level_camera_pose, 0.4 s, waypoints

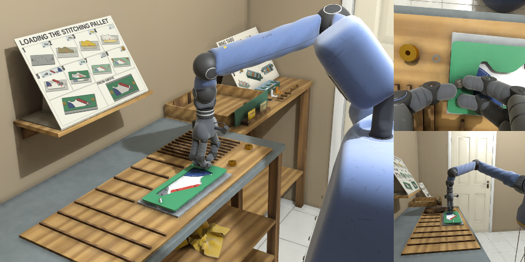R 8 782 1545, 0 100 0, -54 0 -84, 4, tips 0 -16 158, 15 14 161, -15 8 159. Base. Camera 826, -1 39 92, 100 3 0
R502695636500600500446500416004t500500500i500500500m500500500 B500500500

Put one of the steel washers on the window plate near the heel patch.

R502697636500600500446500416005t500499500i500501500m500501500
